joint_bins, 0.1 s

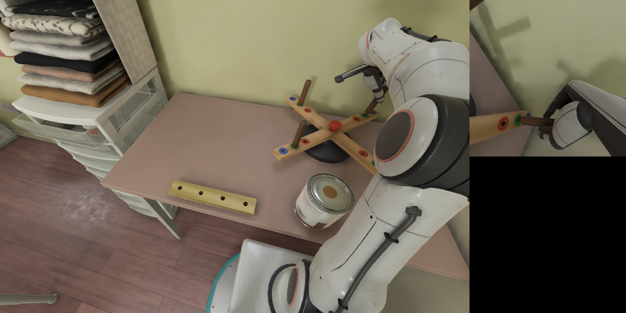R joints 6 17 82 -53 48 -11, 747 -207 175, 1 -63 -78, 100 0 2, 7, tips 21 45 176, 23 84 178, 9 64 89, -14 61 80, -31 59 72. Torso joints 421. Camera 15 175 558, 61 16 -78, 25 -97 0

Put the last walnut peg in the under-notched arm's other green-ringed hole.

128 128 129 127 127 129 0 129 129 128 128 128 128 128 128 128 128 128 128 128 128 128 128
